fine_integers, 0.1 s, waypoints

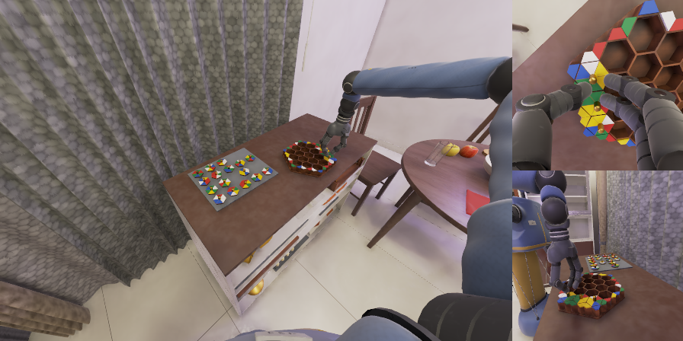R 847 -554 83, 1 7 -100, 18 98 7, 13, tips 0 -19 175, 15 18 178, -15 14 176. Base. Head -10 42. Camera 139 -24 662, 73 -13 -67, -17 -98 -1
84654,-55353,8320,2764,31238,1033,1293,0,-1936,17543,1517,1775,17839,-1517,1440,17634,0,0,0,-1749,7343

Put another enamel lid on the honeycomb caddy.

84146,-47793,9449,2756,31225,1003,1480,0,-1872,17631,1517,1875,17839,-1517,1840,17834,-4,-8,-9,-1605,7309
